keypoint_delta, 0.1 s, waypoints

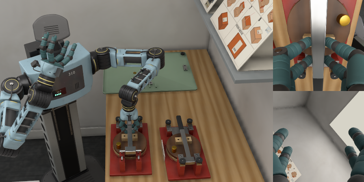R -277 602 1041, 36 -75 55, -42 -66 -63, 99, tips 19 -58 131, 19 58 131, -19 58 131, -19 -58 131. L -39 1144 1135, 0 100 0, -100 0 -5, 15, tips 18 15 130, 19 -16 131, -19 -16 130, -19 15 130. Base. Camera 1282, 0 63 78, 100 0 0

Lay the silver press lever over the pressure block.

R499500499502504504499498499t500500500i500500500m500499500 L500498499515500498485500498t500477489i500533480m500531482r500469482 B500501500
